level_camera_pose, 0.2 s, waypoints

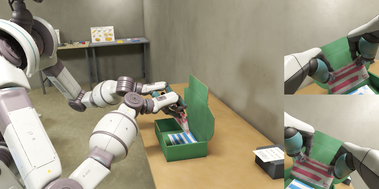R 150 464 959, 58 76 29, 76 -63 12, 0, tips 21 45 154, 25 64 155, 9 55 84. L 128 465 1074, 65 76 -9, -76 64 -13, 0, tips 21 -46 155, 25 -64 155, 9 -56 78. Base. Camera 666, -2 36 93, 100 5 0
R538616490558576529576437512000t500500500i500500500m500500500 L532616519565576491424564487000t500500500i500500500m500500500 B500500500

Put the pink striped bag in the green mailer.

R548621492564571530571431512000t501508498i501492498 L542621521571570492429570488000t502486496i502510496m500501500
